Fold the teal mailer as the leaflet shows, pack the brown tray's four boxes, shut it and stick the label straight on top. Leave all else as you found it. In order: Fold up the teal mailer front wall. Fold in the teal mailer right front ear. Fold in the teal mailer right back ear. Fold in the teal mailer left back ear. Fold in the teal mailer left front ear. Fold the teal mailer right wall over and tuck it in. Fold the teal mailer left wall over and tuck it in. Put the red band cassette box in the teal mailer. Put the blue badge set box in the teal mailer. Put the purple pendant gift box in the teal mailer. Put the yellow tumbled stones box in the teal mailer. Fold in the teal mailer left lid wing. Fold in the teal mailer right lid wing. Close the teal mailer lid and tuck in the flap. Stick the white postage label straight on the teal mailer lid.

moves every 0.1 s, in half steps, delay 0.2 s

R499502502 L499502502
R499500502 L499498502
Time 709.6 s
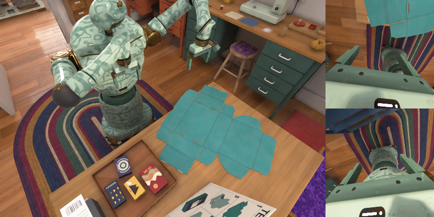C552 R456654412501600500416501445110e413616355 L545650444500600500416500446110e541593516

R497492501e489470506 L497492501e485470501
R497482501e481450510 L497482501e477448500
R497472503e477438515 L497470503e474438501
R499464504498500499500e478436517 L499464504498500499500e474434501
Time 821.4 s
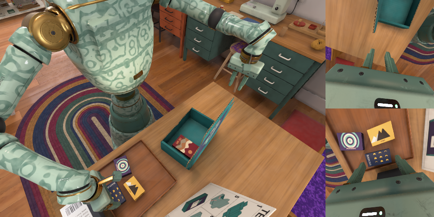C552 R453668285517598512559500419084e381598310 L575628382493599492422500563030e561595453

R499518504500500500522
R496548509
R496566511500502500500
R496566505
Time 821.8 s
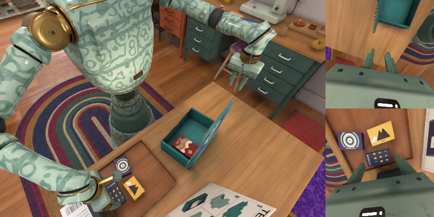C552 R453671286517598512559500420106e382600310 L575628382493599492422500563030e561595453

R497548501
hold
R500506500
hold
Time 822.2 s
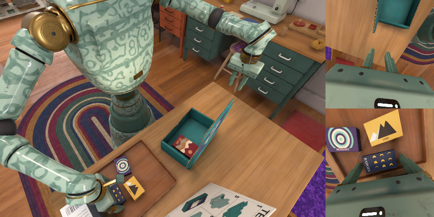C552 R452682287517598513559500419106e383605312 L575629382493599492422500563030e561595453

hold
R500502500500500500472
hold
hold
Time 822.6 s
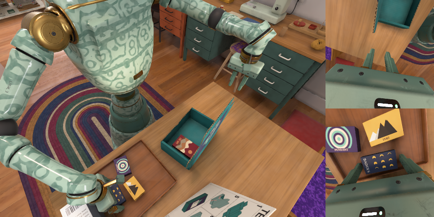C552 R452682287517598512559500419096e383605312 L575628382493599492422500563030e561595453

hold
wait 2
R500446500
R506396507
R534392528500496500500
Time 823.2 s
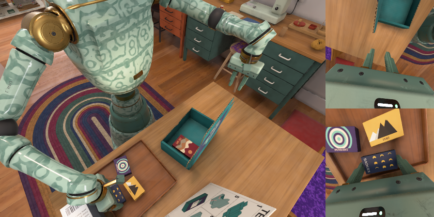C552 R452682287517598513559500419088e382603312 L575629382493599492422500563030e561595453

R565422555502492501500
R589458570502492501500
R601484577502492501500
R606498581500490500500
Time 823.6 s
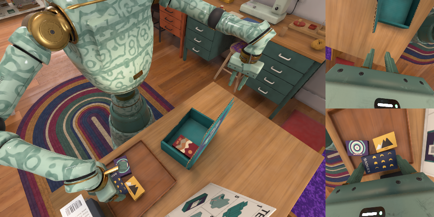C552 R462661294517598512561499421088e386599308 L575628382493599492422500563030e561595453

R605498583500490500500
R605498583500490500500
R606500581501490498500e606536515
R606500581501492498500e609532522
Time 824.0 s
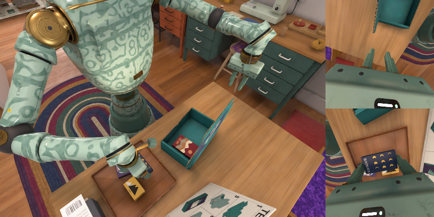C552 R484660312515598514566500425088e406610309 L575628382493599492422500563030e561595453

R605498583501492498500
R605498583500490500500
R604500580498490499500
R604500580499492497500
